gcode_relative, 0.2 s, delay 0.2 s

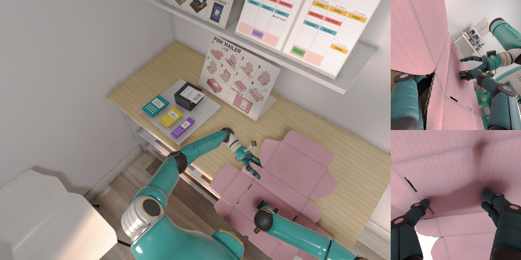R 415 -46 27, 45 -4 -89, 13 99 2, 100, tips 0 -59 145, 12 58 147, -12 58 147. L 515 97 69, -20 -96 -17, -70 2 71, 62, tips 0 40 146, 12 -40 147, -12 -39 147. Base. Camera 33 -82 1190, 36 42 -84, 66 -75 -9

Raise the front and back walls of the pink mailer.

T1 G91 G1 X1.0 Y-0.8 Z-3.8 A1.6 B-0.5 C0.9 S102.4
T2 G91 G1 X0.0 Y0.0 Z0.0 A0.0 B0.0 C0.0 S46.2
